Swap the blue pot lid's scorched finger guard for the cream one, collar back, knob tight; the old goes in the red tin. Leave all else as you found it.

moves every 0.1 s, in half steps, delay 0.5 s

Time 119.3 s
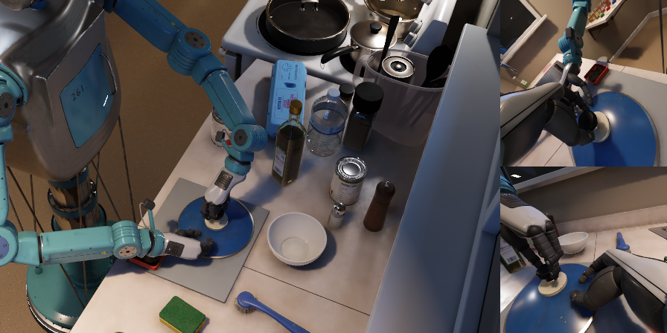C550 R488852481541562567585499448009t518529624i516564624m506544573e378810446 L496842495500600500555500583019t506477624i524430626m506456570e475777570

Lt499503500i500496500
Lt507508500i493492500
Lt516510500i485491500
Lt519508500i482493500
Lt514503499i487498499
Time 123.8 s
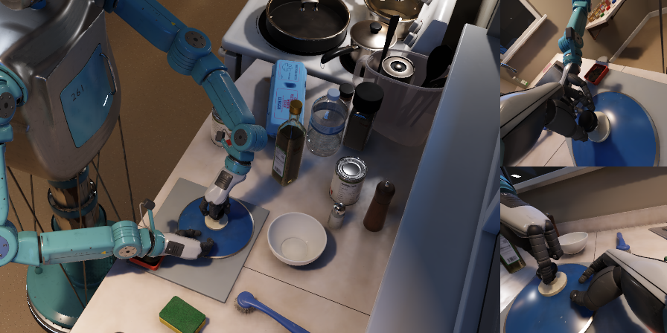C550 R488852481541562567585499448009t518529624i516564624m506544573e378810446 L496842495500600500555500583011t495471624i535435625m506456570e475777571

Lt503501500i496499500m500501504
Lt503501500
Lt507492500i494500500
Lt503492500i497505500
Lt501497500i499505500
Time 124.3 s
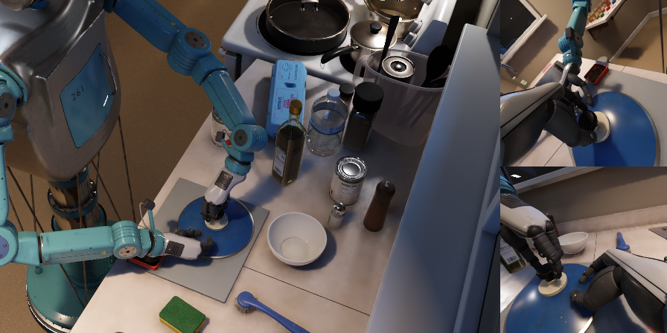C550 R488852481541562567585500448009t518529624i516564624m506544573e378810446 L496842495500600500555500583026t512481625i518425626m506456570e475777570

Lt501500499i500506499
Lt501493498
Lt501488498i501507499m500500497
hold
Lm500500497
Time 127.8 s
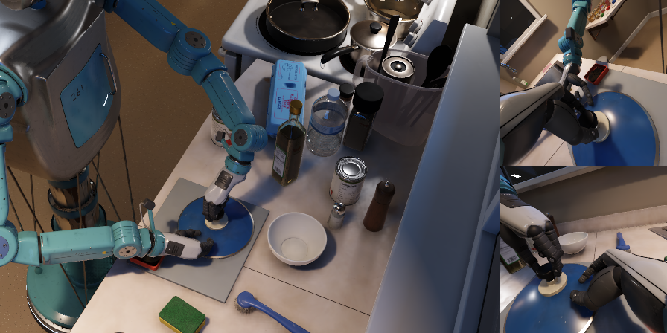C550 R488852481541562567585499448009t518529624i516564624m506544573e378810446 L496842495500600500555500583021t515478625i515428626m507456571e475777570

Lt497486499
Lt495496499i504502500
L502502498500500500500t495500499i504498500
Lt496502499i503497500
Lt502505500i498494500
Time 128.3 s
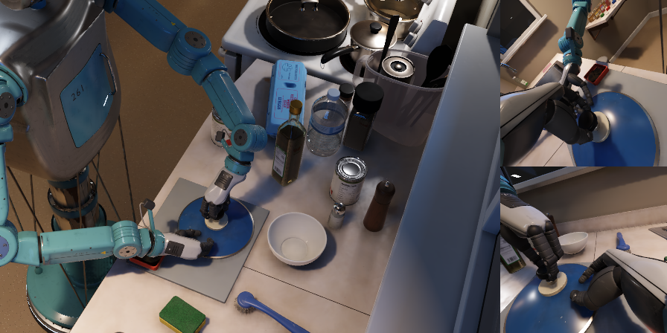C550 R488852481541562567585499448009t518529624i516564624m506544573e378810446 L496842495500600500555500583017t503475625i527431626m507456572e475777571

Lt511509501i490491500
Lt518509501i482491500
Lt518507500i482494500
Lt512501499i489501500
Lt505494499i496507500
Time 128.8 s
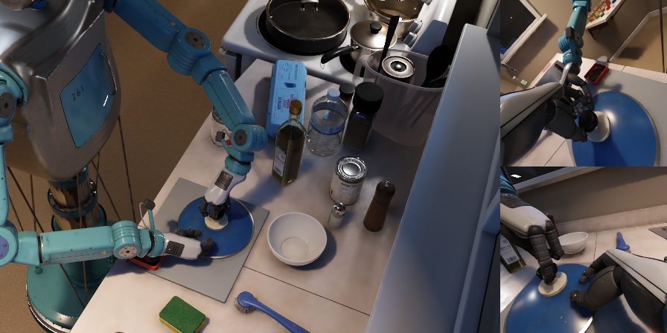C550 R488852481541562567585500448009t518529624i516564624m506544573e378810446 L496842495500600500555500583012t494471624i535433625m507456572e475777570

Lt502489499i501511499
Lt499490499i502510499
Lt498491499
Lt496491499i503508499
Lt495491499i505509499
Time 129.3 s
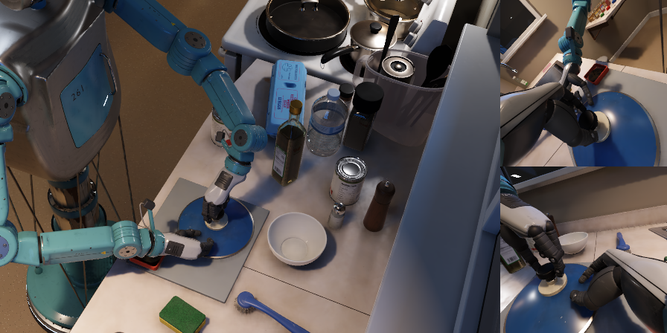C550 R488852481541562567585500448009t518529624i516564624m506544573e378810446 L496842495500600500555500583027t515481625i514423626m507456572e475777570

Lt493489498i506509498
Lt492488499i507510498
Lt493487499i507511498
Lt494486499i505512498
Lt497486499i503512498
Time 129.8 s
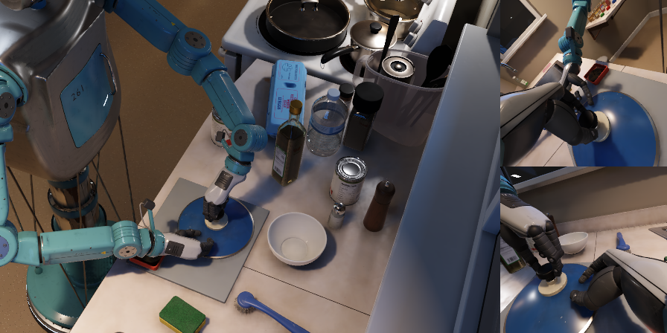C550 R488852481541562567585499448009t518529624i516564624m506544573e378810446 L496842495500600500555500583021t514478625i515428626m507456571e475777570

Lt495496500i504503500
Lt495499499i504500500
Lt495501499i504498500
Lt499503500i501496500
Lt507508500i493492500
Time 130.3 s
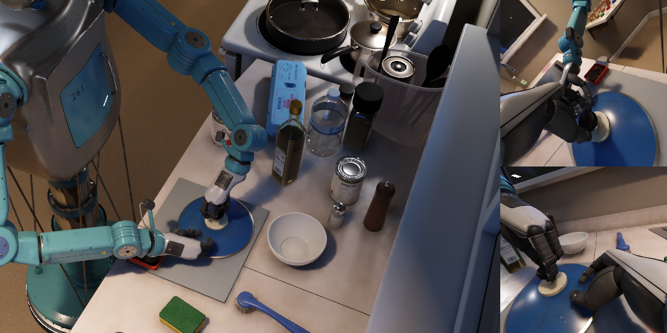C550 R488852481541562567585499448009t518529624i516564624m506544573e378810446 L496842495500600500555500583015t501474625i528432626m507456572e475777570

Lt516509501i485491500
Lt520508500i481493500
Lt515503500i486498500
Lt508497499i494504500
Lt502491499i499510499
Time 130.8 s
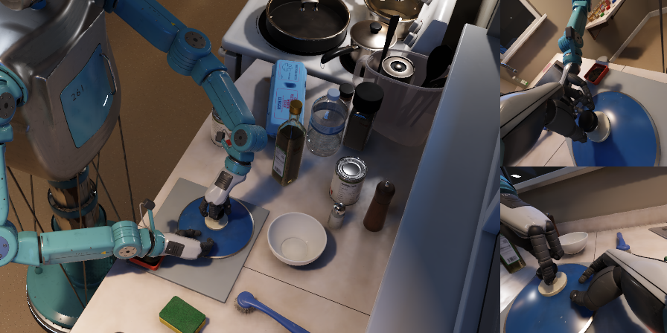C550 R488852481541562567585500448009t518529624i516564624m506544573e378810446 L496842495500600500555500583013t494473624i535432626m507456572e475777570

Lt501489499i501511499
Lt498491499
Lt497491499i502508499
Lt495491498i504508498
Lt493490498i506509498
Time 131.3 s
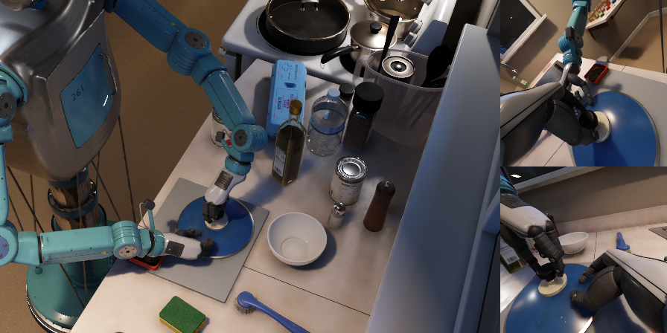C550 R488852481541562567585499448009t518529624i516564624m506544573e378810446 L496842495500600500555500583025t516480625i514424626m507456572e475777570

Lt492489498i507510498
Lt492487499i507511499
Lt493486499i506512498
Lt496486499i505512498
Lt498486499i502511498
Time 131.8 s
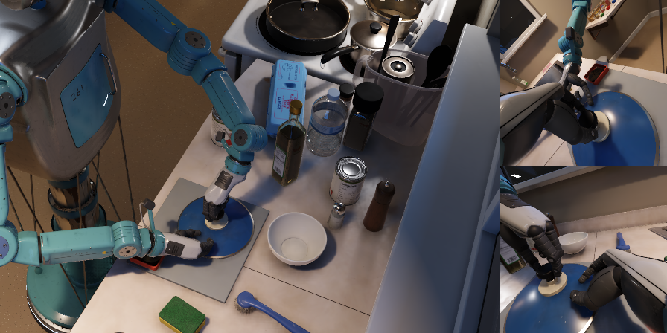C550 R488852481541562567585499448009t518529624i516564624m506544573e378810446 L496842495500600500555500583021t514478625i516428626m507456572e475777570

Lt495497500i504501500
Lt495501499i504498500
Lt497502499i503496500
Lt503506500i496493500
Lt512509501i488491500
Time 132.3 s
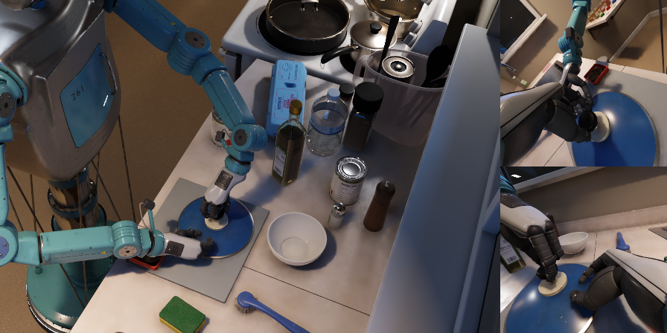C550 R488852481541562567585499448009t518529624i516564624m506544573e378810446 L496842495500600500555500583014t500473625i530433626m507456572e475777570

Lt519509501i482492500
Lt518505500i484497500
Lt511499499i491502500
Lt504493499i497508499
Lt501490499i500511499
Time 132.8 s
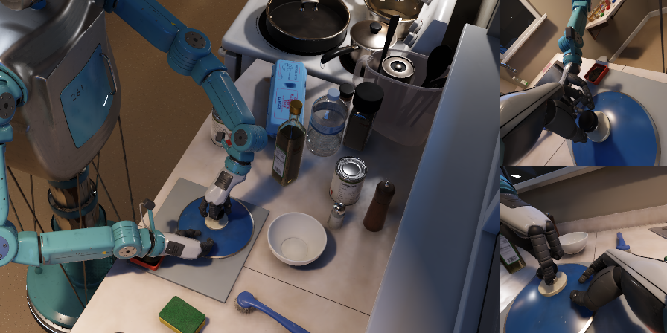C550 R488852481541562567585500448010t518529624i516564624m506544573e378810446 L496842495500600500555500583015t495473624i534431626m507456572e475777570

Lt498490499i501509499
Li502508499
Lt496491498i503508498
Lt494490498i505509498
Lt493489498i507509498
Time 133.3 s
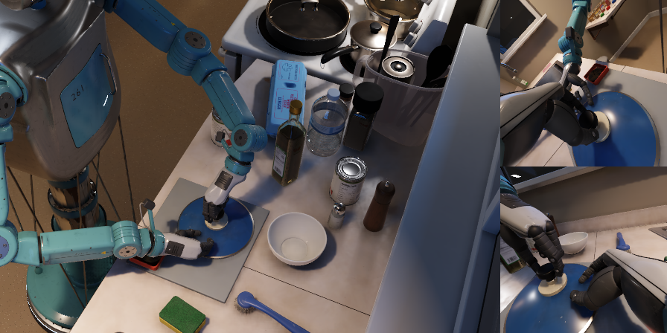C550 R488852481541562567585500448010t518529624i516564624m506544573e378810446 L496842495500600500555500583023t516479625i514426626m507456572e475777570

Lt492488499i508510499
Lt493486499i507511498
Lt495486499i505512498
Lt497486499i502512498
Lt495496500i504503500
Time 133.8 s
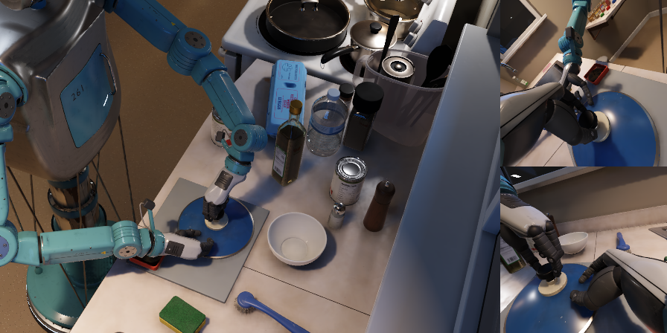C550 R488852481541562567585499448010t518529624i516564624m506544573e378810446 L496842495500600500555500583020t512478625i517428626m507456572e475777570

Lt495499499i504499500
Lt496501499i504497500
Lt500504500i499495500
Lt508509500i491492500
Lt517509500i483491500
